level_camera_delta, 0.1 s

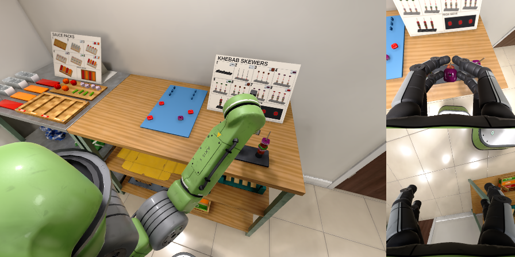R 545 729 6, 0 100 0, -88 0 48, 126, tips 18 -74 147, 18 74 147, -18 74 147, -18 -74 147. L 189 418 432, 32 71 63, 89 0 -45, 2, tips 18 10 145, 18 -8 144, -18 -21 147, -18 20 147. Base. Head 29 46. Camera 1488, 0 72 70, 100 0 0

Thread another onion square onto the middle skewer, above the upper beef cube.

R500500500500500500500i500500500m500500500 L504500508500500500499t500500500i500500500m500512497r500489497 B500500500 E499500
